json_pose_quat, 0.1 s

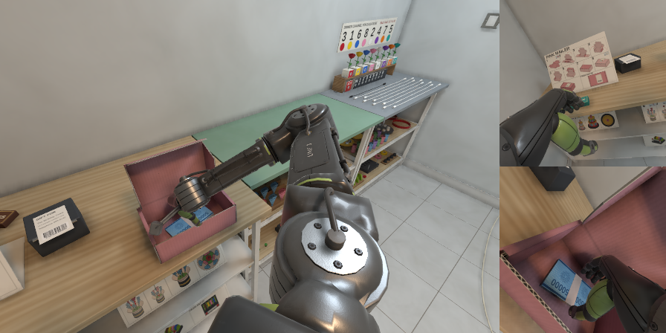R 422 -439 37, -5 -25 -97, 95 -31 3, 66, tips 14 6 124, 21 89 125, 4 85 125, -13 81 122, -27 83 109. L 466 168 143, 18 -36 -92, -95 19 -26, 73, tips 15 -3 124, 21 -91 125, 4 -91 125, -13 -91 121, -28 -92 108. Base. Head -66 37. Camera 58 -81 589, 32 -73 -61, -91 -41 0
{"right": {"position": [0.422, -0.439, 0.037], "rotation": [0.088, 0.804, 0.581, -0.093], "gripper": 0.066, "thumb": [0.014, 0.006, 0.124], "index": [0.021, 0.089, 0.125], "middle": [0.004, 0.085, 0.125], "ring": [-0.013, 0.081, 0.122], "little": [-0.027, 0.083, 0.109]}, "left": {"position": [0.466, 0.168, 0.143], "rotation": [0.040, 0.605, -0.769, 0.201], "gripper": 0.073, "thumb": [0.015, -0.003, 0.124], "index": [0.021, -0.091, 0.125], "middle": [0.004, -0.091, 0.125], "ring": [-0.013, -0.091, 0.121], "little": [-0.028, -0.092, 0.108]}, "base": [0.000, 0.000, 0.000], "head": [-1.151, 0.648]}

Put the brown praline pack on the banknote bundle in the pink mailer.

{"right": {"position": [0.416, -0.437, 0.068], "rotation": [0.088, 0.803, 0.581, -0.093], "gripper": 0.081, "thumb": [0.015, -0.001, 0.124], "index": [0.021, 0.094, 0.125], "middle": [0.004, 0.094, 0.126], "ring": [-0.013, 0.094, 0.122], "little": [-0.027, 0.094, 0.107]}, "left": {"little": [-0.028, -0.093, 0.108]}}
